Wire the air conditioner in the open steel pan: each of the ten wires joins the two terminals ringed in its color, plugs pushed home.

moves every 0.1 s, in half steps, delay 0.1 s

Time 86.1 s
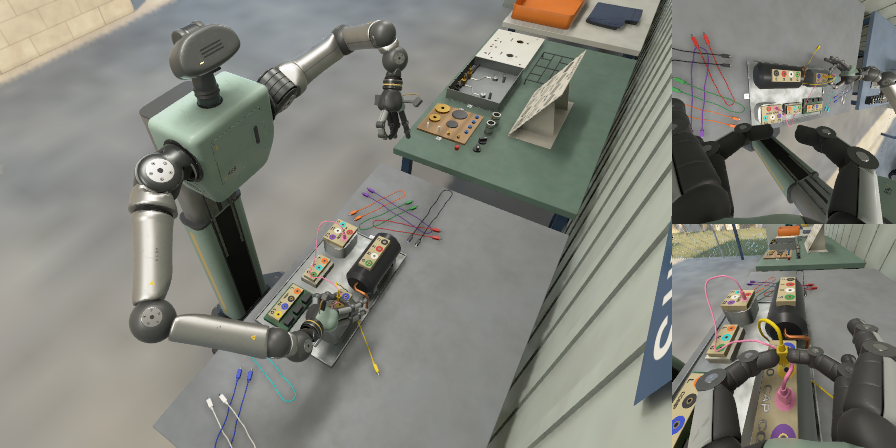C550 R488776417546536581588498452006t500486629i523577645m500510631r477577645e383714368 L529708516491582444446448434022t500521629i523397629m500481630r477400632e498676614

R502506496
R508502492
R513500489
R513500489
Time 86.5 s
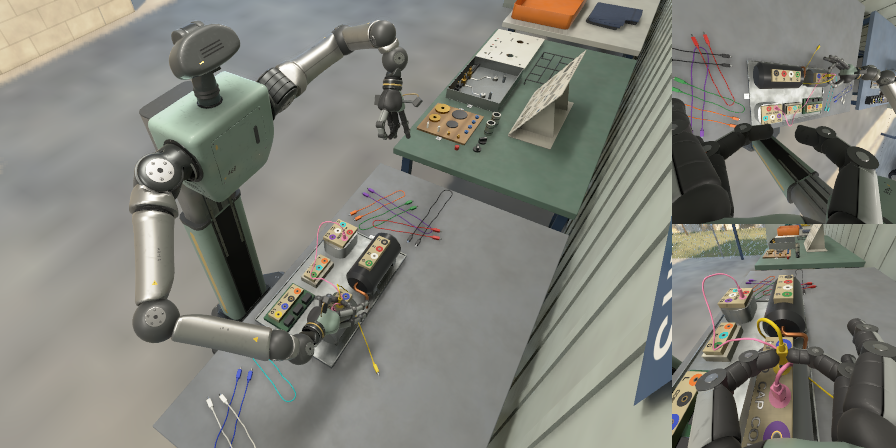C550 R489778415546536581588498452006t500486629i523577645m500510631r477577645e385714369 L529708516491582444446448434022t500521629i523397629m500481630r477400632e498676614

R511498489
R509498489
R506498494
R500498500
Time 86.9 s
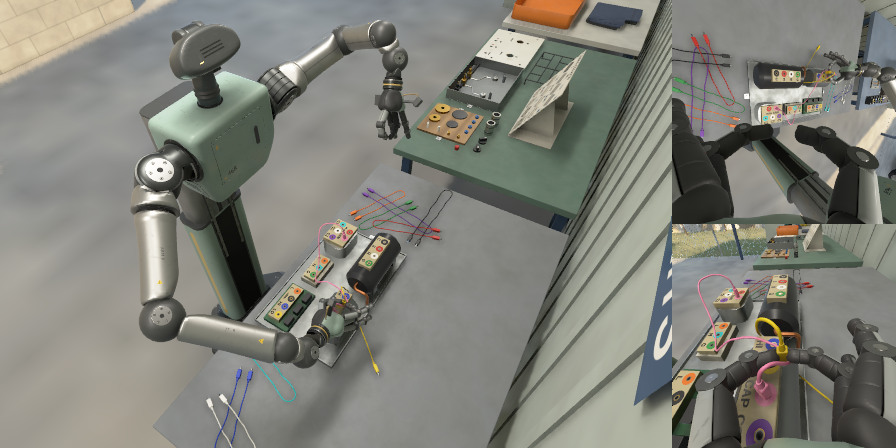C550 R492778413546536581588498452006t500486629i523577645m500510631r477577645e388714369 L529708516491582444446448434022t500521629i523397629m500481630r477400632e498676614

R488496509
R479496515
R477496515
R483498511
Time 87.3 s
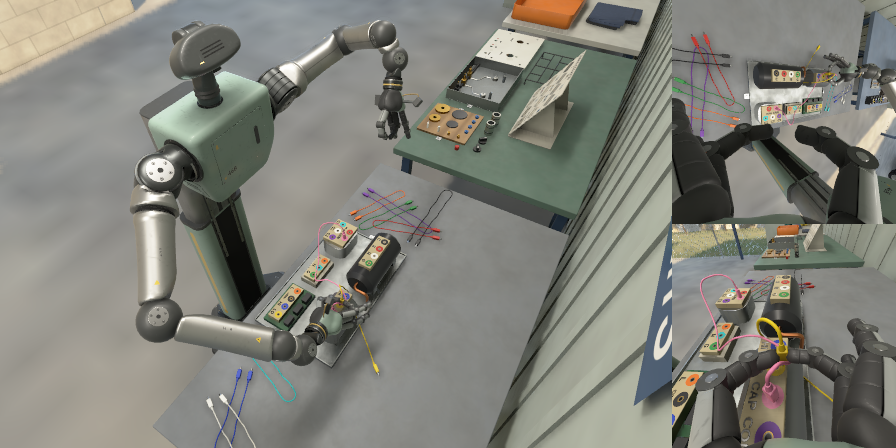C550 R489777415546536581588498452006t500486629i523577645m500510631r477577645e387714369 L529708516491582444446448434022t500521629i523397629m500481630r477400632e498676614

R492500504
R496504502
R498506500
R498508500
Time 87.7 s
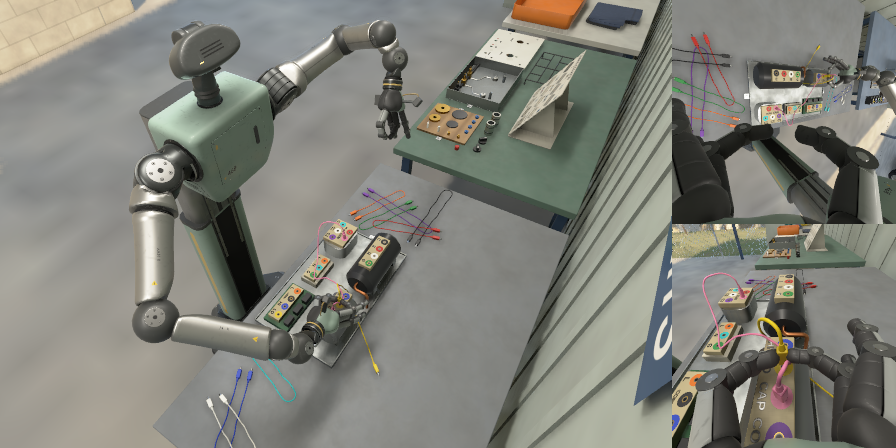C550 R488778416546536581587498452006t500486629i523577645m500510631r477577645e385715369 L529708516491582444446448434022t500521629i523397629m500481630r477400632e498676614

R496512502
R496516502t500512493m500480487
R496516500t500514491m500477483
Rt500516489m500474480
